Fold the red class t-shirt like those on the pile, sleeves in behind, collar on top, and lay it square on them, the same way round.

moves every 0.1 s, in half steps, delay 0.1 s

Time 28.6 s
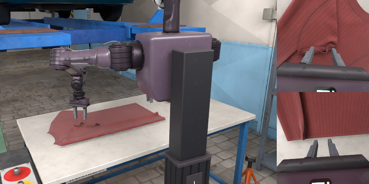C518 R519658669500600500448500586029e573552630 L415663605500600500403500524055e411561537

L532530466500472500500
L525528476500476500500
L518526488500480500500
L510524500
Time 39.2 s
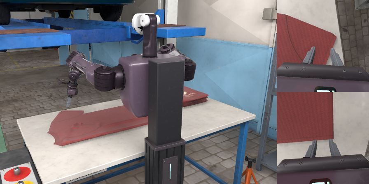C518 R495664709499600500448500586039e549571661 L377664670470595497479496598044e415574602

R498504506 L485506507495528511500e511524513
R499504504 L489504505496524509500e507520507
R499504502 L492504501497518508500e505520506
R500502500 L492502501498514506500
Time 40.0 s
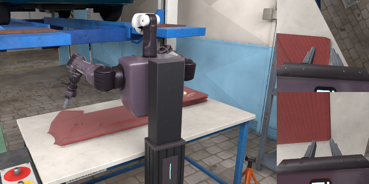C518 R493666711500600500448500586039e546573660 L373666672461592501502500600044e415577603

R502498497501500498500
hold
hold
hold
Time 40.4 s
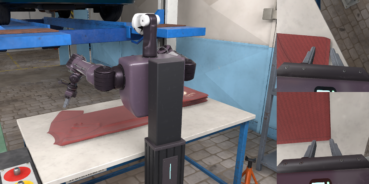C518 R493666711500600500448500586039e545573660 L373666672461592501502500600044e415577602

hold
R502502497 L501502496
R502508497 L498506496
R502514497 L496512495
R502516497 L493516495
R501522498 L491518496
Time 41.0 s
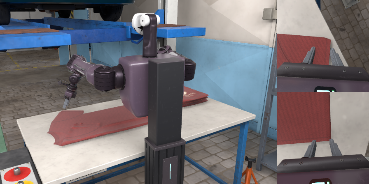C518 R493668711500600500448500586039e544575660 L372668672461592500502500600044e415579603

R503526500 L491522496e514536512
R503526500 L489524495e514544512
R501526498 L489524495e518538513
R502522497 L491520496
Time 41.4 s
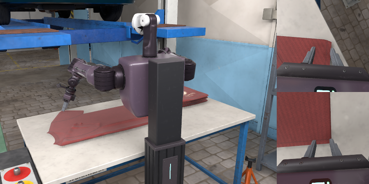C518 R493674712500600500448500586039e543579660 L369673672461592500501500600044e417585604

R502516497 L493514495
R504514498 L496508495
R502510497 L497506493500500500497
R502504497
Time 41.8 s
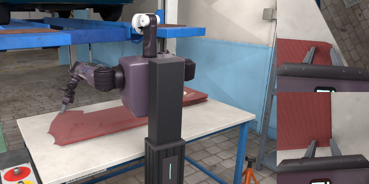C518 R493677712500600500448500586039e542581660 L367677672461592501502500600044e419588605

hold
L503504492499500502509
hold
L503504492500500500500
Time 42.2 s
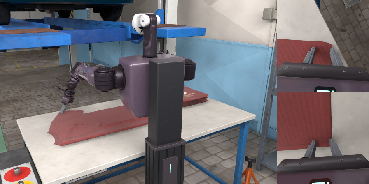C518 R493678712500600500448500586039e542581660 L367677672461592501502500600043e419588605

hold
hold
hold
R503504495500500500496 L501506491498500499495
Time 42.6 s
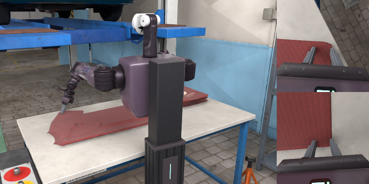C518 R493678712500600500448500586039e541581660 L367677672461592501502500600043e418588605

R505506493500500500490 L503506490498500499490
R506506492499500502490 L503506485
R506506492500500500490 L503506485500500500490
R506506492 L503506485
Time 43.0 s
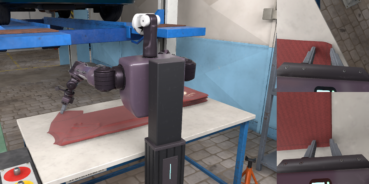C518 R494678711500600500448500586029e543580660 L367677671461592501502499600033e416587604

R506506492502500501492 L502506487498500499490
R506506492 L502506487
R505506493499500502496 L502506487498500499490
R506506492 L502506487
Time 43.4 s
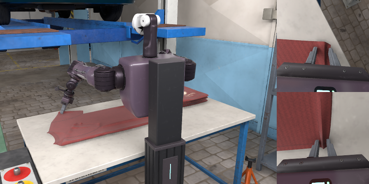C518 R494678710500600500448500586017e545580661 L367677670461592501502499600032e415586603

R506506492500500500496 L502506487
R506506492 L502506487500500500490
R506506492500500500494 L503506485499500502490
R507506490500500500494 L503506485497500500493
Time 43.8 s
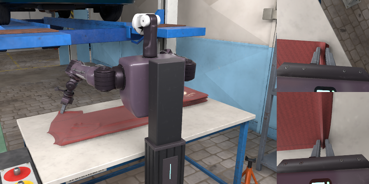C518 R495677709500600500448500586006e546579661 L367677669460592502502499600013e412585601

R507506490 L503506485498500499493
R507506490 L502506487
hold
hold
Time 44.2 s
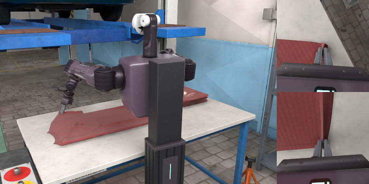C518 R495677708500600501448499586006e548579662 L367677668461592502502499600004e411584600

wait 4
R503504495 L503500492498498499500
R503500495500500500500 L503494490498496499500
R503498495502500501500 L505484489500494500500
R505494493503500502500 L505474489502494501500
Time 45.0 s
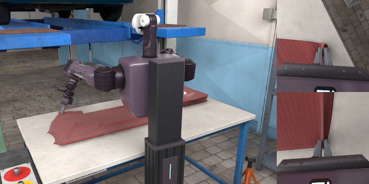C518 R495677708499600501448498586005e549578662 L367675666461592500499500600004e410583599

R506488492503500502500 L506466487502492501500
R506484492503500502500 L510464485501492498500
R506484492505500503500 L512460484501490498500
R506484492507500505500 L512458479500490500500
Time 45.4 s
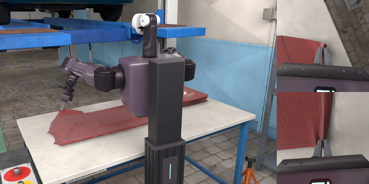C518 R496674706497600505448494585005e554576662 L369667664462592498492498600004e407578596

R509482491507500505500 L515452476503488500500
R508480489505500503500 L517448473503486500500
R508480489507500505500 L518448468503486500500
R508480489507500505500 L519450467501486498500e496464485
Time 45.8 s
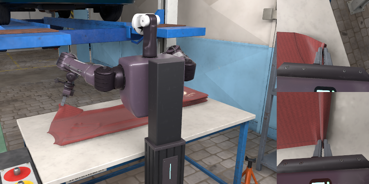C518 R498670705494599510449488585005e561573662 L372656658462593497482496598004e403571590

R509482487507500505500 L521452466501486498500e502454487
R509482487508500503500 L523454465502484501500e503456485
R510484485508500503500 L523458460503484500500e500462483
R510484483507500505500 L523460460501486498500e503460482
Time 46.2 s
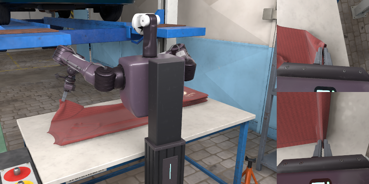C518 R499667702492599515449483584005e568570662 L376647651463593495473495596004e402560584

R510484483508500506500 L524462459501486498500e506458482
R512486484508500506500 L526466457501486498500e505464479
R512490484507500505500 L527472455501486498500e502470477
R512490484507500505500 L528476454503484500500e502472477
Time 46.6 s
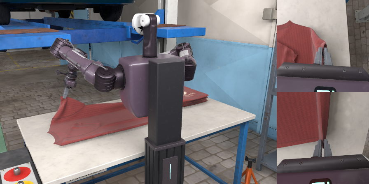C518 R501664699488597520450476583005e575569661 L381640642464593492462494592004e402552578

R511490481507500505500 L528480454503484500500e499478477
R511492481508500503500 L526482452500486500500e499480477
R511494481508500503500 L529486452501486498500e502478477
R513496482507500505500 L529492452501486498500e500484476
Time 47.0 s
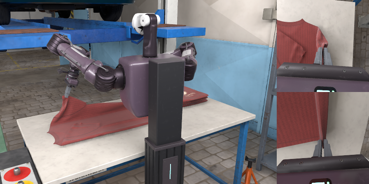C518 R503663695485595526451470582005e581568660 L387636632466593490452492587004e401546570

R513498482507500505500 L529496452503486500500e501486478
R513498482507500505500 L529500452503486500500e502484480
R511500481508500506500 L529506452501484498500e498492482
R510502483509500504500 L528510454501484498500
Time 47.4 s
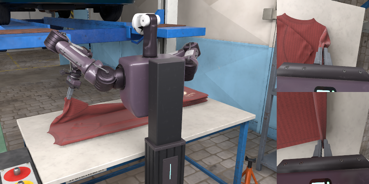C518 R506662691481593531452464580005e587569658 L394637622468594488442491581004e401543564

R510504483508500503500 L527514455503486500500
R510504483507500505500 L527518455503486500500
R512506484507500505500 L525520454501486498500
R512508484507500505500 L527524455501486498500
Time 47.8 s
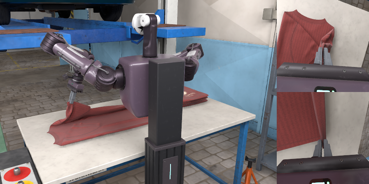C518 R508664688478591536453458578005e591570657 L399641612469594486434490574004e398545559

R512508484507500505500 L526530457503486500500
R509510484508500506500 L523534460503486500500
R509510484508500506500 L522536462501486498500e493512500
R508512486508500503500 L523538465501484498500
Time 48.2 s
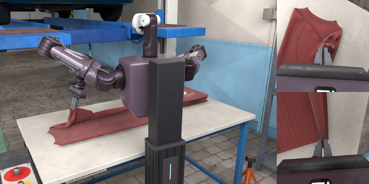C518 R510666684475588541455452575005e595572655 L404648603472595484426489566004e395549556

R509514487508500503500 L521540466503484500500
R508514489507500505500 L519544467503486500500
R506514487507500505500 L518544468501486498500
R508514489507500505500e512518496 L516542474501488498500
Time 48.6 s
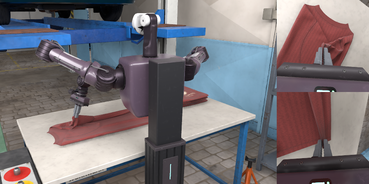C518 R511669682472585545456447573005e598575654 L409658596474595483419488557004e393554556

R505508493505500503500e510516497 L510526485
Re503508500 L505506493502498501500
Le497506500
hold
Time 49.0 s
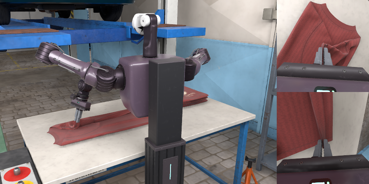C518 R512671681471583547457445571005e599577654 L410661594474595483417488554004e392556556

R501498498
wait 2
L500500500
R500498500 L499500502
hold
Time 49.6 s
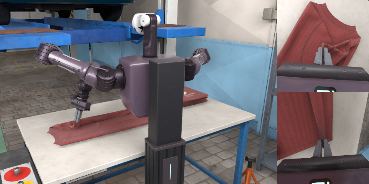C518 R512670681471583547457445571005e599577654 L410661595474595483417488555004e392556556

hold
hold
hold
R502500497 L506502492500496500500
R502502497502500501500 L510506485500494500500
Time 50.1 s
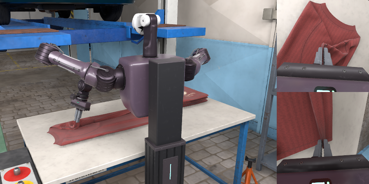C518 R511670681471583547457445571005e599577654 L410661595475595483417488554004e392557556

R503506495503500502500 L516512482503492500500
R503506495503500502500 L519516479503488500500
R503506492503500502500 L518520478501488498500
R503508492503500502500 L516524482502490497500
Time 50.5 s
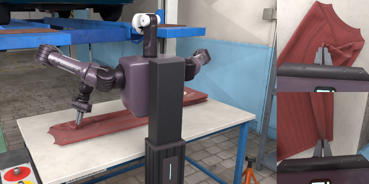C518 R512672681470582549458443570005e601578653 L413665591476595482413487548004e391559556

R503508495504500501500 L513528485501494496500
R503506495506500502500e508516496 L511528488499500494500
R503506495503500502500e512520494 L507524493502500494500
Re509518494 L506518495501500496500
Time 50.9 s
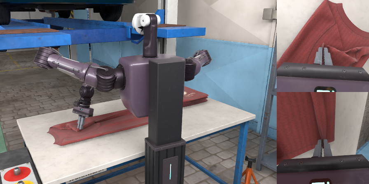C518 R512674680469580551458440568005e602581652 L415671588480596481411491545004e389562556

R501500498502500501500 Le496514499
L501502498
hold
hold
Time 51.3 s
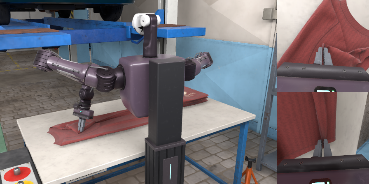C518 R512674680469580552459440568005e603583652 L416673588482597481411492545004e389564555

R501498498500500500511 L501500498502500501514
R501496498
hold
hold
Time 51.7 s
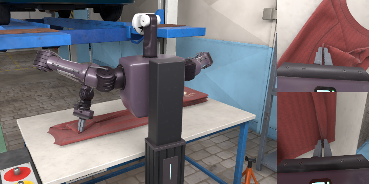C518 R512674680469580552459440568005e603583652 L416673588481597482411491545011e389564555

R503500495497500498500 L504500498500500497500
R506500492492500497500 L508500496499500494500e496510492
R505500489489500495500 L511500495499500494500e494516491
R509500487487500491500 L515502493499500494500e495516494
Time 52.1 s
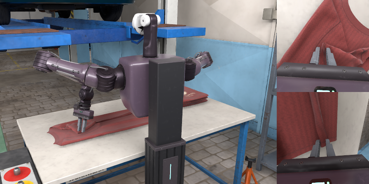C518 R513674678472584546457446572016e602582652 L417673587485597481411495545018e388566554

R510500483482500487500 L519502494499500492500
R512502479478500487500 L523500492498500489500
R513502478476500485500 L526500491498500486500
R515500476476500485500 L527498490496500488500
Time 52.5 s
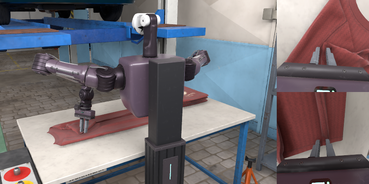C518 R516675674479592534452461579016e598579655 L422674586492598480411502545018e387568551

R515500476476502485500 L528498488494500491500
R515500476478502487500 L529498486491500491500
R515502476478500487500 L529498486490500490500
R515502476480498486503 L530498489491498491503
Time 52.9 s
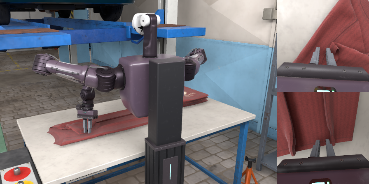C518 R519675669490598517450480584016e594578657 L428673583499597474411511545018e388569554

R513496478484498488500 L526496494493494493500
R512490479487496491506 L523494499493492495510
R511480481489494495500 L520488507497486498500
R513470482492492497504 L518480513497480500514
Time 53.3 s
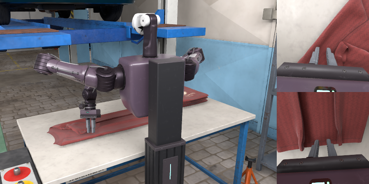C518 R521673665496600506446493584022e592576657 L433672584505595470409517538028e388568557

R513460482495492497500 L515472513497478500500
R510452483495494497500e499470494 L511466515497480500504
R508452486495494497500e496462495 L508468516499482502500e505482503
R506458487495496497504e495462494 L506472516500486500500
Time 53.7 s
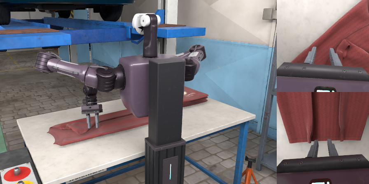C518 R523662661499600501441498581030e594570656 L436665588509595469404516522038e389566557

R507468490497496498500e492468494 L504478512498490499500
R505478493e493478495 L501484508500492500500
R502488497498498499500 L502492504500496500500
R502496497498500499500
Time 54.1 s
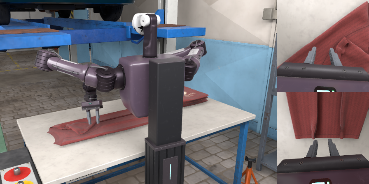C518 R524658660500600500440500580030e594565654 L436662590511595469403517517038e389564557

hold
L501498498
R501498498 L501498498500502500503
L498498499503506500500
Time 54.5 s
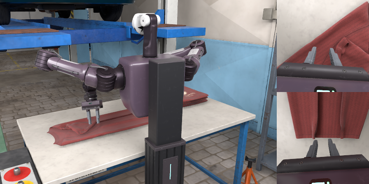C518 R524658660500600500440500580030e593565654 L436662590511595469403517518038e389564557

L494500501503510500505
L490500503504518498500
L487500505508524496508
L484500506511530495500
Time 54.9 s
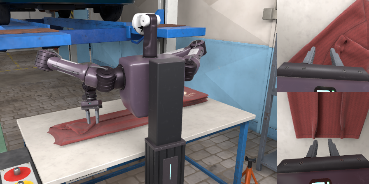C518 R524658660500600500440500580030e593565654 L434662591509595472407518531046e389564556

L483500507511534495500
L481500509511536495500
L480500511511538495505
L479500509511538495500e499496487
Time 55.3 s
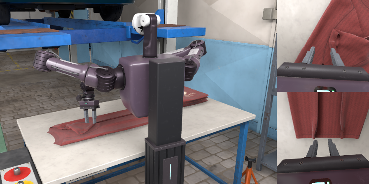C518 R524658660500600500440500580030e594565654 L429662593506597478422518560051e388565553

L480500508511538495504e499496484
L481500509513538495500e500504483
L483502510512538494500e497504480
L482502512511536495500
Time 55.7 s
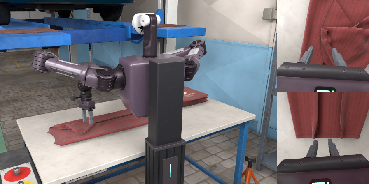C518 R524658660500600500440500580030e594565654 L424663596505599485443515581055e388565548

L480500511511536495505
L480500511511538495500
L480502511511538495503
L480504511509538494500e496518482
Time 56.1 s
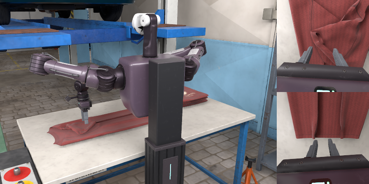C518 R524658660500600500440500580030e593565654 L420664599505600492470510595063e387567543

L477506511508538496500e496518488
L476510513508538496500
L476512513506538495504
L479514512505538496500e496514499
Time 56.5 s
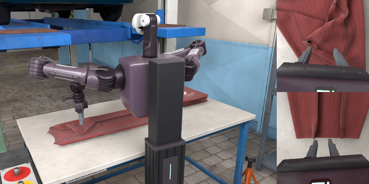C518 R524658660500600500440500580030e593565654 L415666601507600495495506600067e386570540

L483514510507538497500e495526497
L488516506508536496500e498518496
L493516503506534495500
L503518500504520498500
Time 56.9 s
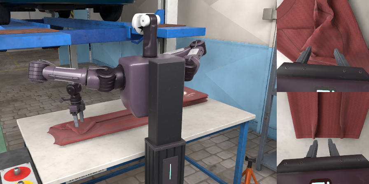C518 R524658660500600500440500580030e594565654 L412670603510599497523501597067e386574539

L510520497502506501503
L515518496500500500500e497512508
L521514495e499514509
L523508492499500494500
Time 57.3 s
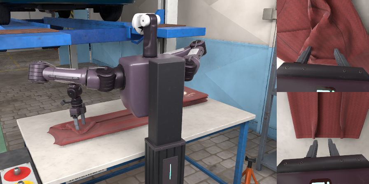C518 R524658660500600500440500580030e593565654 L415674603510599497526500597070e386576540

L525502493499500492500
L529500491498500489500
L531498490498500489500
L533498491497500490500
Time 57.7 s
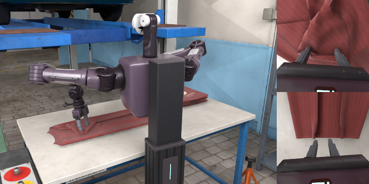C518 R524658660500600500440500580030e594565654 L420674601518598496526500597070e386577540

L534498490497500490500
L533500489499500492500
L531500490499500494500
L531498490
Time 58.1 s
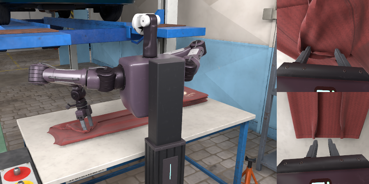C518 R524658660500600500440500580030e594565654 L428674599523597494526500597070e385578540

L531498490498500499500e499512509
L531498490e499512509
L531500490e497502508
L530498492
